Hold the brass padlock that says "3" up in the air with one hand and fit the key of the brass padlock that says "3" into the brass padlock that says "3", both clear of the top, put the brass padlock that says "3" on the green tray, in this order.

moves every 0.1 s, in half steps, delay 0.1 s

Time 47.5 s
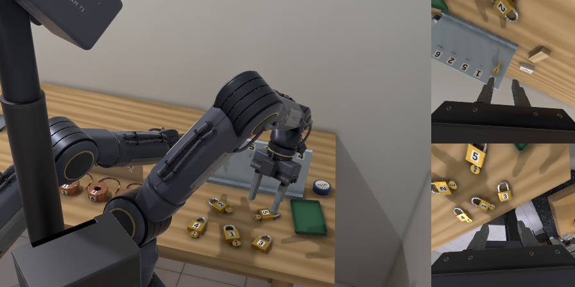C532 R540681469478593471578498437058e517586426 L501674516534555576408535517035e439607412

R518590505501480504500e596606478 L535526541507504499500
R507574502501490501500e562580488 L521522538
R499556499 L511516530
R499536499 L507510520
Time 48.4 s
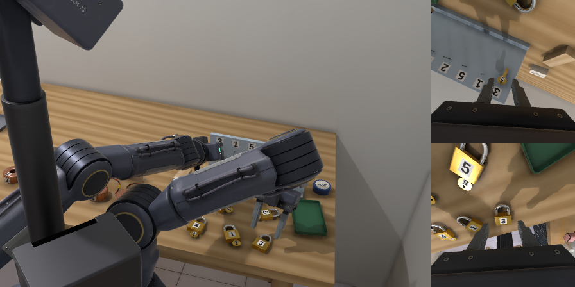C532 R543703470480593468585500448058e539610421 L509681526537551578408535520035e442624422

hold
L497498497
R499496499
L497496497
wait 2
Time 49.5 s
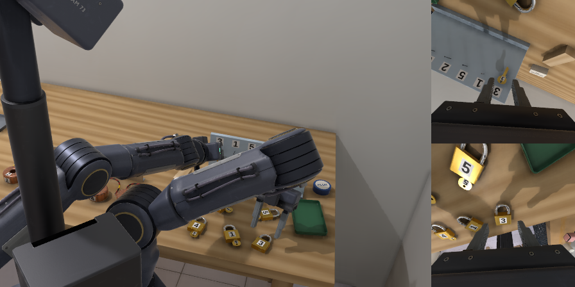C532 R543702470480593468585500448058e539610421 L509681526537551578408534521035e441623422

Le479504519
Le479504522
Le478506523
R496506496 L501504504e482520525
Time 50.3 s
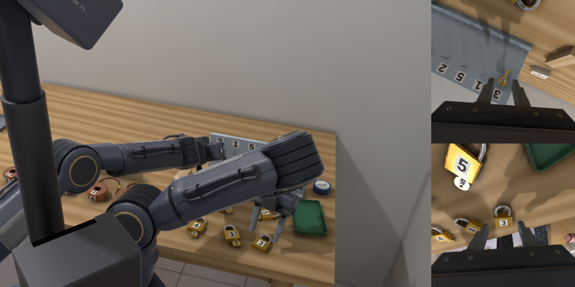C532 R542706469480593468585500447058e540611421 L511682529537551578409536520035e435629430

R493522490 L506508519
R496514493 L502504511
hold
R499500499 L499498499
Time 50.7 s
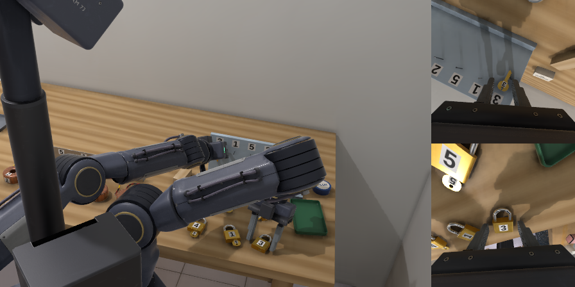C532 R541711467481593468585499447058e541613420 L512685533537551577409536520035e436638433

hold
R499498499500500500460 L500498497500500500465
R499498499500500500460
R499498499500500500460
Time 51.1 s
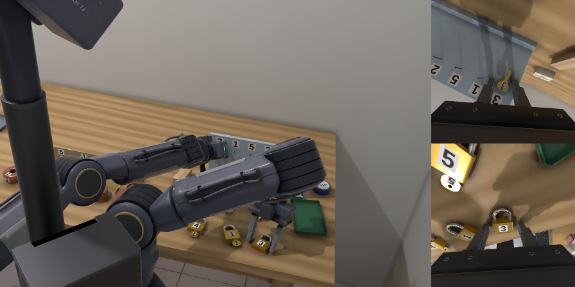C532 R541711467481593468585499447058e541614420 L513684533537551578409536520035e436639433

hold
R499498499500500500460
R499498499500500500490
R499498499500500500490
R499498499500500500490
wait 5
R499494499 L496498496
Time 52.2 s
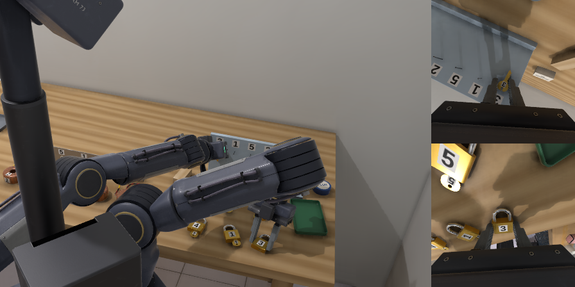C532 R541711467481593468585499447040e541614420 L513684533537551578409536520021e436639433

R499486499 L495496491
R499474499 L495494486
R497464500 L495494483
R488462505501504501500 L496494477
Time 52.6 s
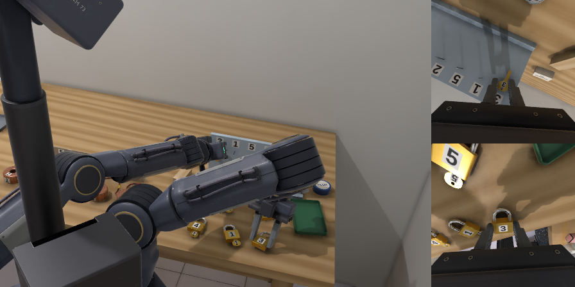C532 R541708467481593468585499447040e540612420 L512684532537551578409536520021e436636432

R478464512501508504500 L492494473
R467458517503514506500 L482492465497496497500
R459452523504518507500 L471490462493492493500
R449450527505522509500 L459488470487484485500
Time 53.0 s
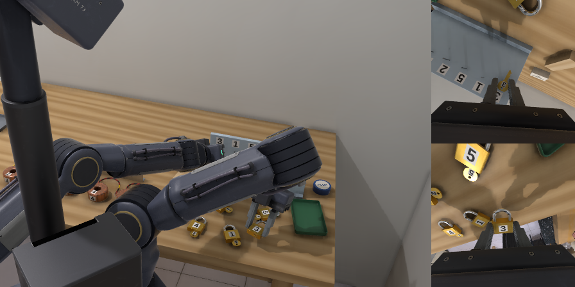C532 R536700470476593471581503441040e537608419 L510683526537551578409538518021e436627429

R445454531504524510500 L447490483481476479500
R443462532504524510500 L444490491480474478500
R443470532504524510500e490484507 L445490493480474478500
R443476532504524510500 L445488493480474478500
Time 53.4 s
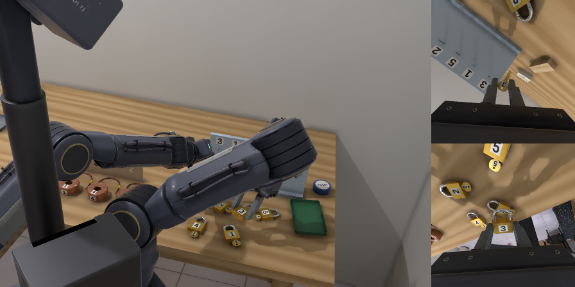C532 R525692476466592479569509429040e534604419 L500681523532556576414551499021e433616425

R442480534505526509500 L444488494479474476500
R442482534505526509500 L445488496480474478500e457476509
R443482532507526510500 L446488494480474478500
R443482532505524512500 L446488494480474478500
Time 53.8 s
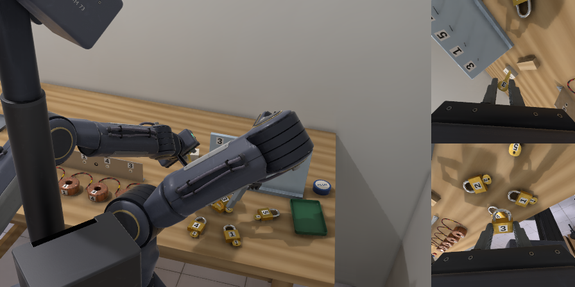C532 R514688484457590489554516418040e532601420 L489678522528562574426563475021e426610426

R446482533504524510500 L448488493481474476500
R444482534504524510500 L446490494480474478500
R444482534505524509500 L446488494480474478500
R446482533505524509500 L446488494480476478500
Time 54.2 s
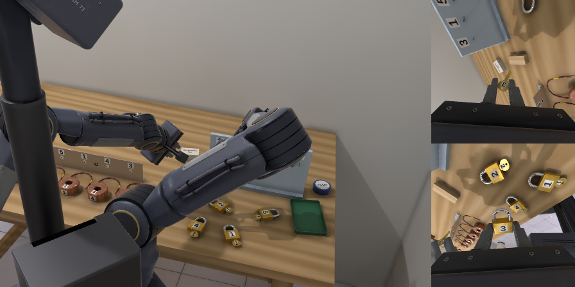C532 R502685491450586499538522410040e531600420 L478676521525568569443568453021e418604426

R444482534507524510500e491488505 L448488493480474478500
R446482533507524510500 L448488493480474478500
R446482533505524509500 L451488493480476478500
R447482531504526510500 L451488493481476476500
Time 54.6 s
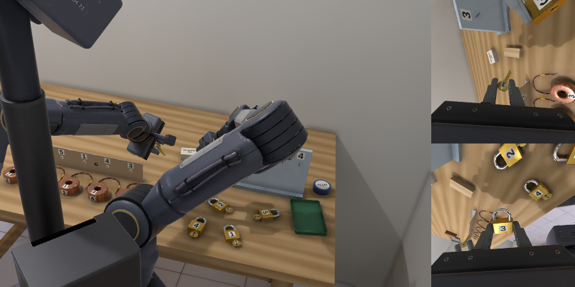C532 R491681498445583512521527406040e529597421 L467674521524574563465567435021e409601427

R446480533505526512500 L451488493481474476500
R449480533507524510500 L454490491480474478500
R447482531505524509500 L459490491480474478500
R450482531505524509500 L468492488480474478500
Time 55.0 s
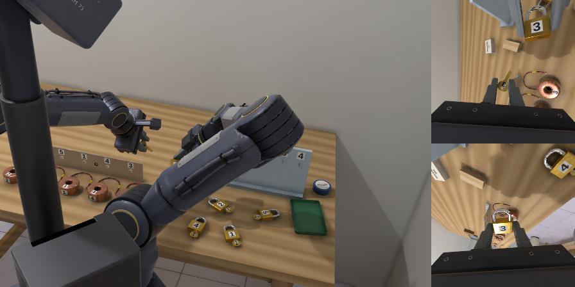C532 R480678506443578525501531405040e528595423 L458672519526578557489561422021e400598427

R453484529505522509500 L478496485481476479500
R460484525504518507500 L488498484483480481500
R463486522504516507500 L495500486485482484500
R471488515503514506500 L499500487489486488500
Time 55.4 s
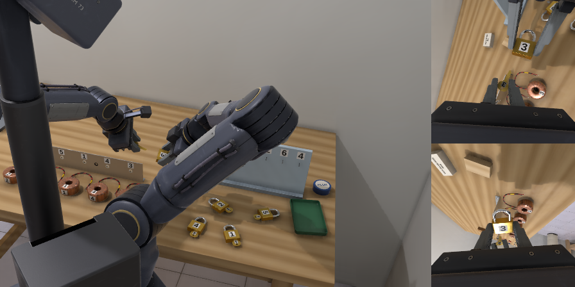C532 R471675512443574535486533407040e525593426 L454672517529581551511550414021e394597427

R478490512503512506500 L499498490493490493500
R487492506 L499498493
hold
L500498497501500499500
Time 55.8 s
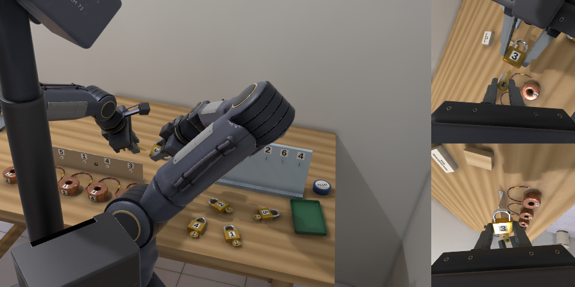C532 R467674515443572540478534408040e524592428 L454672516529582549518545413021e394597427

L500498497
hold
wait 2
L503496497e498506504
L506496497500498503500
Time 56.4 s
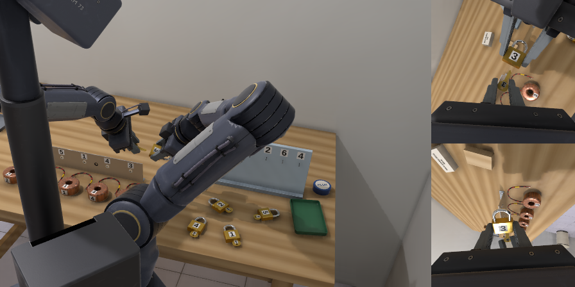C532 R467674515443572540478534408040e524592428 L454672516530582549518546413021e393597427

L507494496500498506500
L509496495
L507500496503500503500
L509500498501500501500
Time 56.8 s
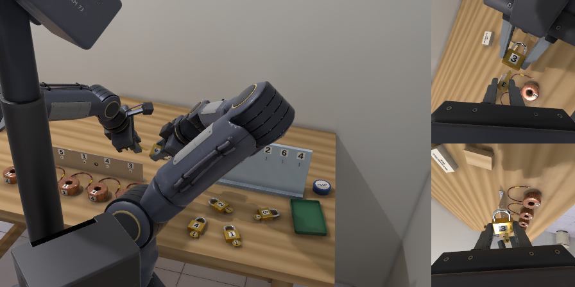C532 R467674515443572540478534408040e524592428 L455671515527583549518546413021e395597427

L507500496
L507500496
L507502496
L510502496
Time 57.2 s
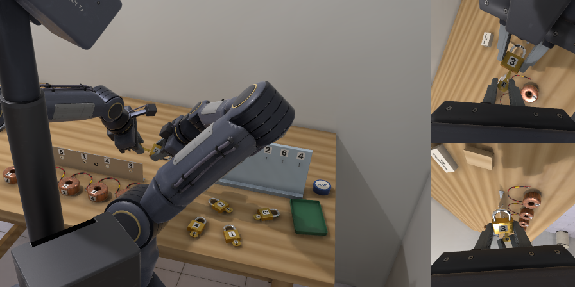C532 R467674515443572540478534408040e524592428 L457672515527583550518546413021e397597427

L512502495
L510500496
L506500497
hold
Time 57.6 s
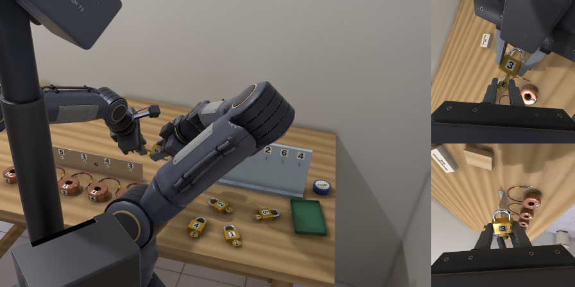C532 R467674514443572540478534408040e524592427 L459672515527583550518547413021e399598427

R497498497
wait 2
L500498497500500500510
L499498499500502500508
L497498497496510498500
L494498497493520495500
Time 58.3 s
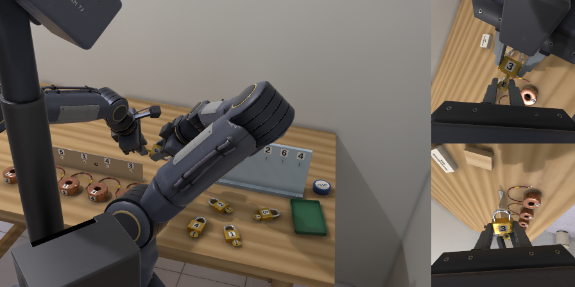C532 R467674514443572540478534408040e524592428 L459673515527583550517547413021e399598427

L492500497492524494500
L490502498492526494500
L489502497492526494500
L487500498492526494500
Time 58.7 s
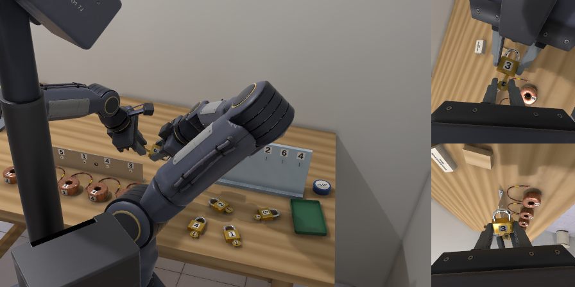C532 R467674514443572540478533408040e524592428 L459673515537584540505542409021e390602431

L489500499494516497500
L497498497499506499500
hold
L499500496500500500471
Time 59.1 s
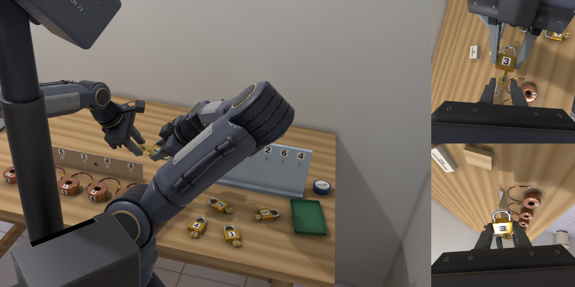C532 R467674515443572540479534408040e524592428 L457673515544584532495538408029e385606435

hold
hold
L500498497
hold
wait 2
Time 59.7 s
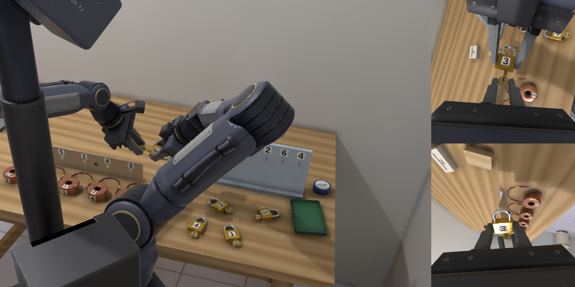C532 R467674515443572540479534408040e524592428 L457673515544584532495538408021e385606435

hold
L502500496
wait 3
L503500497
L507500496
L510502496
L513502494
